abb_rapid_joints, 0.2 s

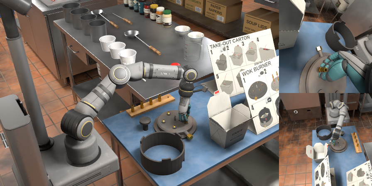R joints -22 62 -55 60 35 90 134, 558 -65 951, 32 13 -94, -86 -37 -34, 16, tips 12 26 105, 21 52 106, 5 56 106. Torso joints 576. Base. Camera -234 -1020 1906, 42 72 -55, 85 -53 -5
MoveAbsJ [-22.2,61.9,-55.1,59.8,35.2,89.9,134.3], vmax, fine, tool0;
g_MoveTo 16.1;
Set_thumb [11.7,25.5,104.8];
Set_index [20.8,52.1,105.6];
Set_middle [4.8,56.3,105.6];
Set_torso [575.7];
Set_base [0.0,0.0,0.0];

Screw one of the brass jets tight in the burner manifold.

MoveAbsJ [-22.2,61.9,-55.1,59.8,35.2,90.0,134.2], vmax, fine, tool0;
g_MoveTo 25.8;
Set_thumb [12.2,21.0,104.7];
Set_index [20.8,58.4,105.6];
Set_middle [4.8,59.5,105.5];
